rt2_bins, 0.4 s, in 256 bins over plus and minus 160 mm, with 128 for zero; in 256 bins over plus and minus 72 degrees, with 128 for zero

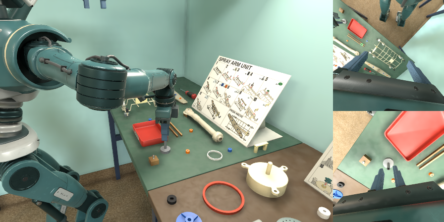R 310 -447 70, 1 0 -100, 84 55 1, 26. L 351 -27 493, 0 2 -100, -1 100 2, 110. Base. Camera -179 -884 466, 68 60 -42, 66 -75 0

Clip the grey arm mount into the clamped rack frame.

0 128 128 98 127 128 128 195 128 128 128 128 128 128 0 128 128 128
